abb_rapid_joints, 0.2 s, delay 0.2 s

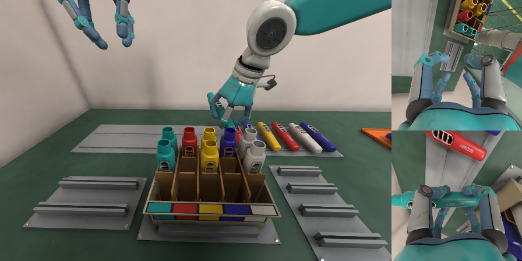R joints 86 38 -94 94 75 -55 -76, 509 -82 114, 26 17 -95, -89 43 -17, 36, tips 0 -25 122, 23 0 122, 0 24 122, -27 0 122. L joints 109 50 -100 85 -44 81 -68, 452 145 306, -29 -20 -94, -37 -88 30, 41, tips 0 27 123, 28 0 123, 0 -27 123, -28 0 123. Torso joints 448. Base. Head 0 34. Camera 165 1 306, 83 0 -56, 0 -100 0
T_ROB_R: MoveAbsJ [85.6,38.4,-93.6,94.4,75.3,-54.8,-75.9], vmax, fine, tool0;
T_ROB_R: g_MoveTo 36.1;
T_ROB_R: Set_thumb [0.0,-25.3,122.0];
T_ROB_R: Set_index [23.0,0.0,121.8];
T_ROB_R: Set_middle [0.0,24.2,122.0];
T_ROB_R: Set_ring [-26.9,0.0,122.0];
T_ROB_L: MoveAbsJ [108.8,50.2,-99.5,85.2,-44.0,80.6,-68.1], vmax, fine, tool0;
T_ROB_L: g_MoveTo 40.8;
T_ROB_L: Set_thumb [0.0,26.8,123.1];
T_ROB_L: Set_index [27.8,0.0,122.8];
T_ROB_L: Set_middle [0.0,-27.4,122.7];
T_ROB_L: Set_ring [-28.3,0.0,122.7];
Set_torso [448.1];
Set_base [0.0,0.0,0.0];
Set_head [0.1,33.8];

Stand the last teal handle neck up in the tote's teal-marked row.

T_ROB_R: MoveAbsJ [85.1,52.9,-91.3,120.2,49.6,-43.9,-73.5], vmax, fine, tool0;
T_ROB_R: g_MoveTo 21.1;
T_ROB_R: Set_thumb [0.0,-11.9,116.7];
T_ROB_R: Set_index [2.3,0.0,111.7];
T_ROB_R: Set_middle [0.0,2.5,111.7];
T_ROB_R: Set_ring [-6.2,0.0,113.3];
T_ROB_L: MoveAbsJ [102.2,31.6,-96.8,55.2,-27.0,85.3,-56.4], vmax, fine, tool0;
T_ROB_L: g_MoveTo 39.3;
T_ROB_L: Set_thumb [0.0,26.0,123.1];
T_ROB_L: Set_index [27.0,0.0,122.9];
T_ROB_L: Set_middle [0.0,-26.5,123.1];
T_ROB_L: Set_ring [-27.3,0.0,123.1];
Set_torso [447.2];
